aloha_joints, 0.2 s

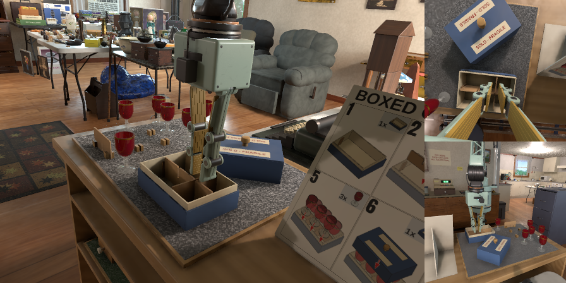R joints 21 56 86 0 38 -18, 858 -320 888, -1 0 -100, -5 -100 0, 20. Torso joints 219. Base. Camera 514 -716 1169, 62 68 -40, 76 -65 7
[0.369, 0.984, 1.495, -0.001, 0.670, -0.319, 0.11, 0.219, 0.000, 0.000, 0.000]

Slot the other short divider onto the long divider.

[0.354, 0.933, 1.521, 0.000, 0.697, -0.209, 0.11, 0.220, 0.000, 0.000, 0.000]
